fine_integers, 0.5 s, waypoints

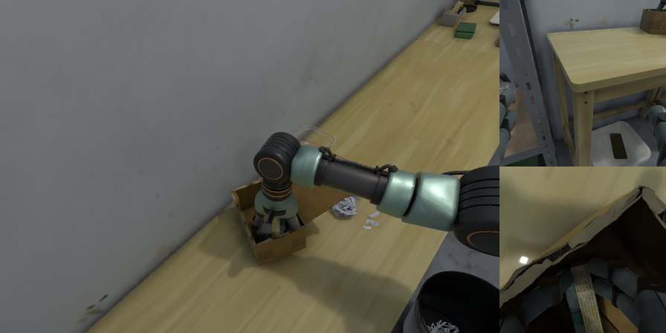R 597 -305 27, 4 14 -99, 100 8 5, 15, tips 0 -17 145, 12 13 146, -12 17 146. L 456 322 35, 70 -66 -29, -70 -72 -5, 126, tips 0 75 145, 12 -74 147, -12 -74 147. Camera 471 -13 613, 33 -60 -73, -93 -35 -13
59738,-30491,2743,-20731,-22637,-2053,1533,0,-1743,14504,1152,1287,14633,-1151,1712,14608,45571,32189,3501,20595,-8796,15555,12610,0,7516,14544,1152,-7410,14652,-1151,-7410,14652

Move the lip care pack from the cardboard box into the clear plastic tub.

60181,-30767,5976,-20768,-22686,-2119,33,0,-694,14153,1152,487,14320,-1152,912,14408,45563,32179,3511,20592,-8805,15566,12610,0,7516,14543,1152,-7410,14652,-1151,-7410,14652
